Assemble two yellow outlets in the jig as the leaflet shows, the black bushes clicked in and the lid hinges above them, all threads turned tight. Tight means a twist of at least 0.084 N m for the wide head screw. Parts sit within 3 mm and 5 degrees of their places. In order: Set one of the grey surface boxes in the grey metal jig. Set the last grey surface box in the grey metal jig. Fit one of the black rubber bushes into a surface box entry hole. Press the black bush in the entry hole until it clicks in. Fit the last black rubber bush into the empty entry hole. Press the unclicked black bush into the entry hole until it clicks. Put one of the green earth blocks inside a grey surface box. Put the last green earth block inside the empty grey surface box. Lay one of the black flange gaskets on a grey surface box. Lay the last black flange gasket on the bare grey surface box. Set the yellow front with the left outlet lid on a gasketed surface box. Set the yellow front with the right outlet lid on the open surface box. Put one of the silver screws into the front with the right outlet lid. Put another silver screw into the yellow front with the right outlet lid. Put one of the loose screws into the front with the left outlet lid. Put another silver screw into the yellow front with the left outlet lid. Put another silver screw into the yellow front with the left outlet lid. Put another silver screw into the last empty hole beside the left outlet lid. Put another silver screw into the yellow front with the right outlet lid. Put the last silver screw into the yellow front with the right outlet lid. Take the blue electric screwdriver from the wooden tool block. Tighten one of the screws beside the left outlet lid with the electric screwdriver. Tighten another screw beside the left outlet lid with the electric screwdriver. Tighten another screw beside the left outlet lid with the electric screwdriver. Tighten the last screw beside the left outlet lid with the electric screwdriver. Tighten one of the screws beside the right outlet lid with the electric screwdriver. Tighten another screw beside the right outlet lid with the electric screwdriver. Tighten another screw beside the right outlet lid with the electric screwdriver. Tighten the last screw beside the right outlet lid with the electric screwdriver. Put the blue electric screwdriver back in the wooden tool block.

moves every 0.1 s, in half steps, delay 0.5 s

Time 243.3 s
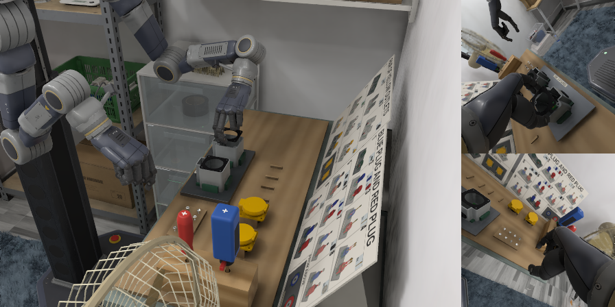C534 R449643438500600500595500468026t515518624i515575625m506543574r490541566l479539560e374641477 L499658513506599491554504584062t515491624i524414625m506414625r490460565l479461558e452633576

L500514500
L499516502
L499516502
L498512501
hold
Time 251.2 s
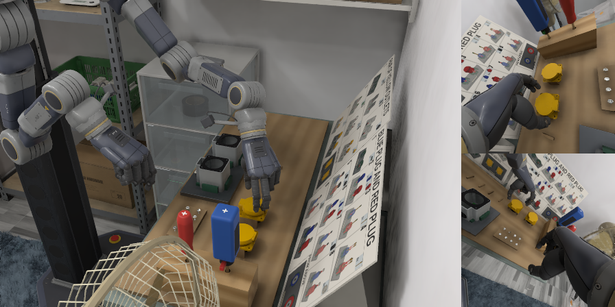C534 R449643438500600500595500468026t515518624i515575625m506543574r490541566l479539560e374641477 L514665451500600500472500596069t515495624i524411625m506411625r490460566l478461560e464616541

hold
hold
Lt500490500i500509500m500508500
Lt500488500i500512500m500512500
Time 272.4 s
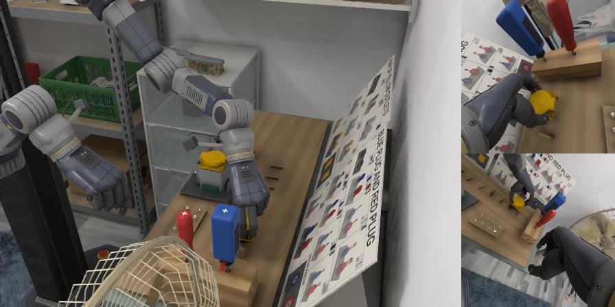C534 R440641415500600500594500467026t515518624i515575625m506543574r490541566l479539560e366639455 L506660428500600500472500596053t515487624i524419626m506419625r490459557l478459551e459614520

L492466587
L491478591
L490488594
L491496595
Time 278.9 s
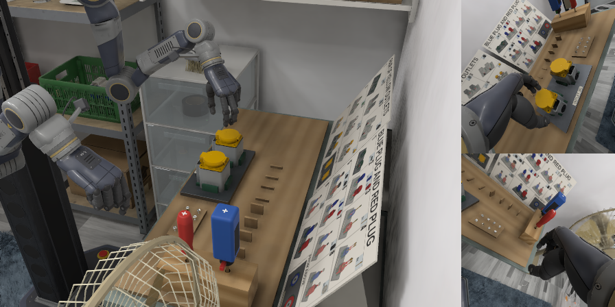C534 R440641415500600500594500467026t515518624i515575625m506543574r490541566l479539560e366639455 L491645520500600500434500575064t515493624i524414625m506414625r490460566l479461560e416640553

L476492518502464499500
L480492515500470500500
L483494512500478500500
L490498507500486500500
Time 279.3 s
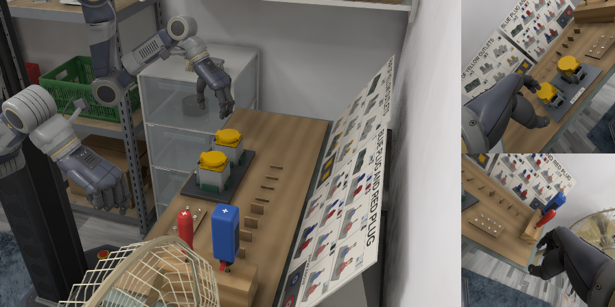C534 R440641415500600500594500467026t515518624i515575625m506543574r490541566l479539560e366639455 L486642524500600500415500553064t515493624i524414625m506414625r490460566l479461560e407640550

L495502504500494500500
L496502501
hold
L498502501500500500500
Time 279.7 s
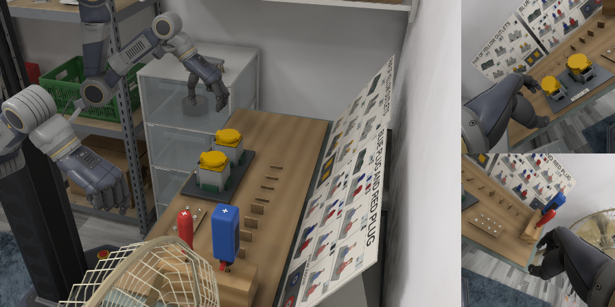C534 R440641415500600500594500467026t515518624i515575625m506543574r490541566l479539560e367639455 L482641527500600500406500535064t515493624i524414625m506414625r490460566l479461560e400639548

hold
hold
hold
B500501500
B500509500
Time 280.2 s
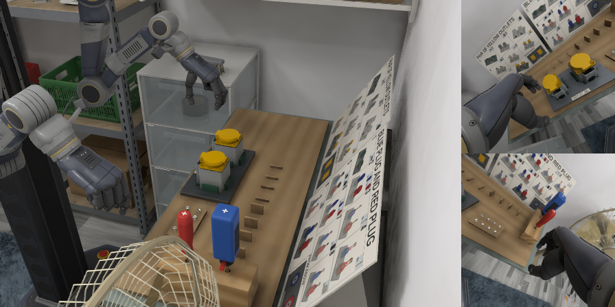C534 R440641415500600500594500467026t515518624i515575625m506543574r490541566l479539560e367639455 L481640527500600500405500532064t515493624i524414625m506414625r490460566l479461560e400639548

B500524500
B500538500
B500544500
B500542501
B500531501
B500515500
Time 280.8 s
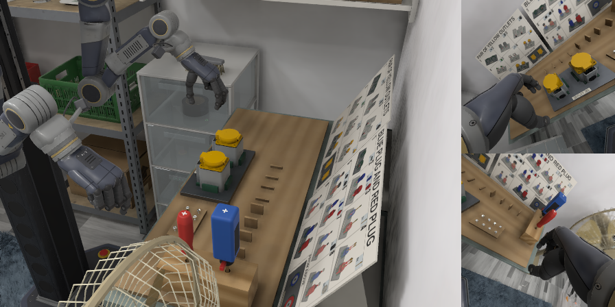C534 R441641418500600501594500466026t515518624i515575625m506543574r490541566l479539560e368639460 L482640530500600501405500533064t515493624i524414625m506414625r490460566l479461560e401639553

hold
hold
hold
hold
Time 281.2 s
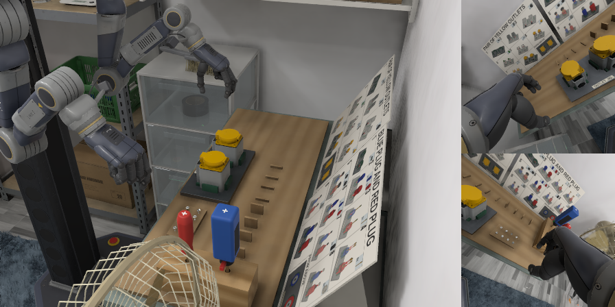C534 R449640439499600499594500467026t515518624i515575625m506543574r490541566l479539560e374639476 L490641551500600499405500532064t515493624i524414625m506414625r490460566l479461560e407639569

hold
hold
hold
hold
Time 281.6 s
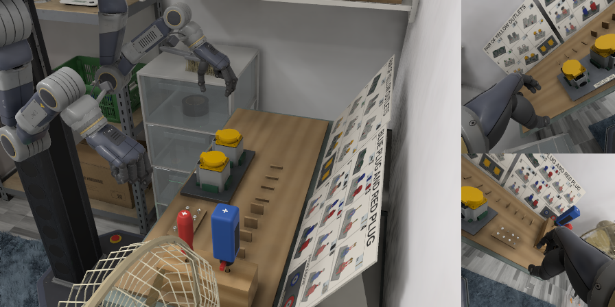C534 R447641435500600501594500467026t515518624i515575625m506543574r490541566l479539560e374639477 L488640547500600500405500532064t515493624i524414625m506414625r490460566l479461560e407639570

hold
hold
Lt501501500i499498500m500503499
Lt500507501i496492501m499520492
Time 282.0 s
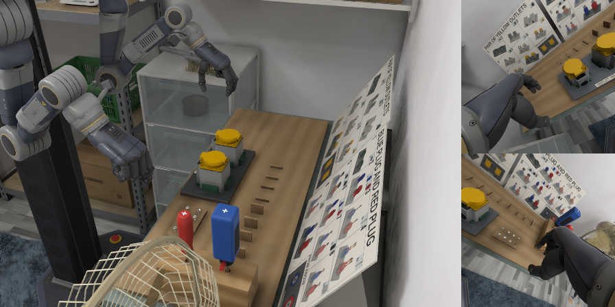C534 R448641437500600500594500467026t515518624i515575625m506543574r490541566l479539560e374639477 L489641549500600500405500532064t515493624i524414625m506414625r490460566l479461560e407639570

Lt500513500i494485500m499536474
Lt500516499i493484499m500536460
Lt500512498i497489498m498520461
Lm500508479
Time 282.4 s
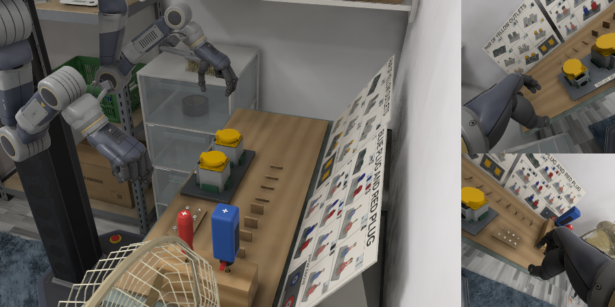C534 R448641437500600500594500467026t515518624i515575625m506543574r490541566l479539560e374639477 L489640549500600500405500532064t515493624i524414625m506414625r490460566l479461560e407639570

Li497499499m501502493
Lm501501496
Lt500494501i498502500
L496498480500504500500t500485501i499510501
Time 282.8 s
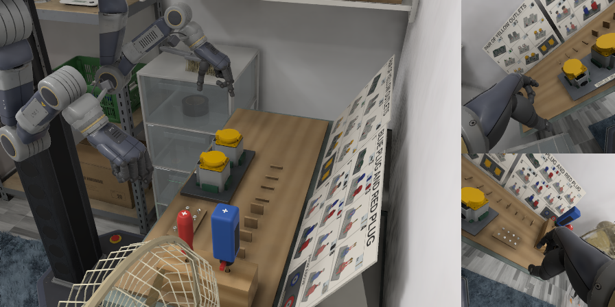C534 R448641437500600500594500467026t515518624i515575625m506543574r490541566l479539560e374639477 L489640549500600500405500532069t515510624i518396625m505455585r490460566l479461560e407639570

L494492456500508500500t501485499i500516499
L493488431500510500500t500488494i500516494
L490486411500514500500t501489487i501515484
L487488401500516500500t501489485i501512485
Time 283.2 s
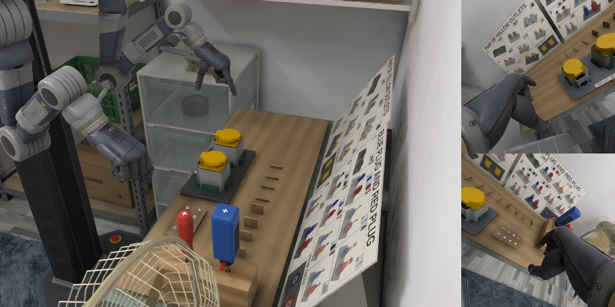C534 R448641437500600500594500467026t515518624i515575625m506543574r490541566l479539560e374639477 L489640548500600500405500533066t515508624i515396624m506457575r490460566l479461560e407639570

L489490399499516498500t501488488i501510490
L489492399497516499500t501487494i501510497
L488496397498518501500i502512500
L488498397500518500500i500501500m500500499
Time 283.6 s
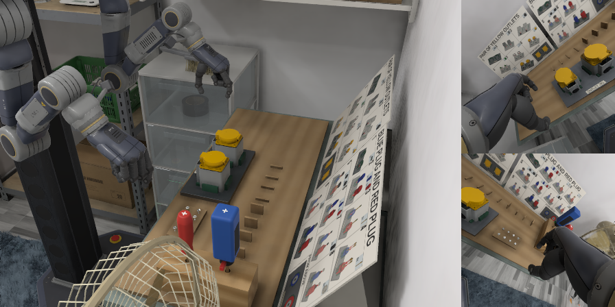C534 R448641437500600500594500467026t515518624i515575625m506543574r490541566l479539560e374639477 L487638534500600500408500540039t515491618i515417617m506457575r490460566l479461560e415640573

L489502399498516501500t500493497i501506497m500500498r500500498l500499498
L489510399498516501500t500501500i500503500m500499500r500500501l501500500
L487520401498516501500t500500501r500500501
L488534405497516499500t500500501m500500501r500500501l500500501
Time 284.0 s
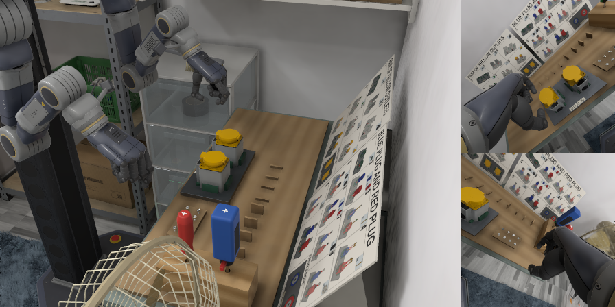C534 R448641437500600500594500467026t515518624i515575625m506543574r490541566l479539560e374639477 L485636508500600501415500553016t517475607i517433608m506457575r490460566l479461560e431639572

L490548411497516499500t500497500i500501500e529484472
L491562421497514499500t500494497i501507497m500500499r500500499l500500499
L493574431497512499500t500499500i500501500m499500500r500500499l501500500
L493584439498510501500t501495498i501504498m500500499l500500499
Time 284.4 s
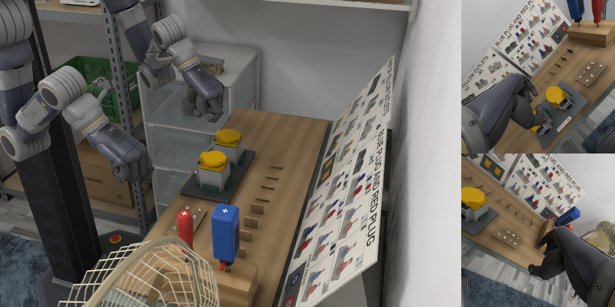C534 R448641437500600500594500467026t515518624i515575625m506543574r490541566l479539560e374639477 L483639486500600501422499563013t517473607i518435608m506456574r490460566l479461560e445634564

L492588444498510501500t500501501i499497501m500500501r500500501l500500501
L494586449497510499500t500501501
L495580458497508499500
L498564473
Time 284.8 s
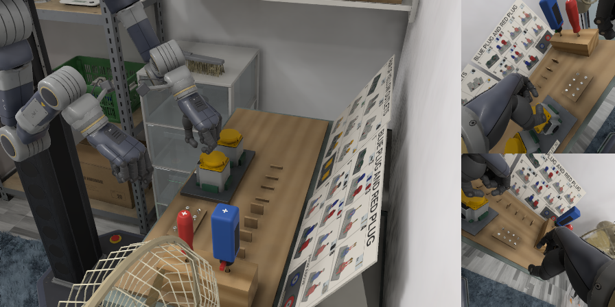C534 R448641437500600500594500467026t515518624i515575625m506543574r490541566l479539560e374639477 L481650470500600500428500570006t517469605i518439606m506456574r490460566l479461559e448632559

L499546490
L500530500
L499516504
L499508503
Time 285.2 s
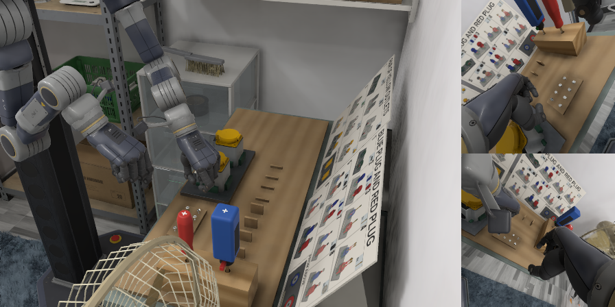C534 R448641437500600500594500467026t515518624i515575625m506543574r490541566l479539560e374639477 L480669458500600500434499575008t517469606i518437607m506456575r490460566l479461560e448631554

hold
hold
hold
hold
